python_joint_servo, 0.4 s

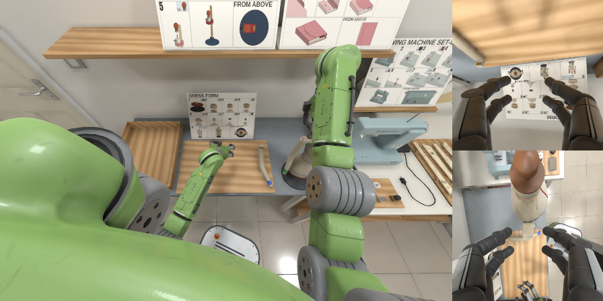R joints -15 18 84 14 104 151 -74, 585 -117 1188, 8 -20 -98, -93 -36 -1, 50, tips 18 -33 147, 18 33 147, -18 33 146, -18 -33 147. L joints -2 -37 38 100 8 -66 -58, 503 221 959, 70 13 -71, -18 98 0, 55, tips 18 35 146, 18 -36 147, -18 -36 147, -18 35 146. Torso joints 833. Base. Camera 96 28 1664, 48 21 -85, 40 -92 0
right.servo_j([-0.263, 0.320, 1.474, 0.238, 1.814, 2.636, -1.296])
right.gripper.move(0.050)
right.move_thumb(0.018, -0.033, 0.147)
right.move_index(0.018, 0.033, 0.147)
right.move_middle(-0.018, 0.033, 0.146)
right.move_ring(-0.018, -0.033, 0.147)
left.servo_j([-0.034, -0.637, 0.657, 1.738, 0.135, -1.160, -1.004])
left.gripper.move(0.055)
left.move_thumb(0.018, 0.035, 0.146)
left.move_index(0.018, -0.036, 0.147)
left.move_middle(-0.018, -0.036, 0.147)
left.move_ring(-0.018, 0.035, 0.146)
torso.move(0.833)
base.move(0.000, 0.000, 0.000)

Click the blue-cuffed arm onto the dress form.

right.servo_j([-0.262, 0.322, 1.470, 0.238, 1.816, 2.634, -1.294])
right.move_thumb(0.018, -0.032, 0.146)
left.servo_j([-0.097, -0.485, 0.736, 1.550, 0.300, -1.453, -0.836])
left.gripper.move(0.037)
left.move_thumb(0.018, 0.033, 0.146)
left.move_index(0.018, -0.031, 0.147)
left.move_middle(-0.018, -0.033, 0.147)
left.move_ring(-0.018, 0.032, 0.146)
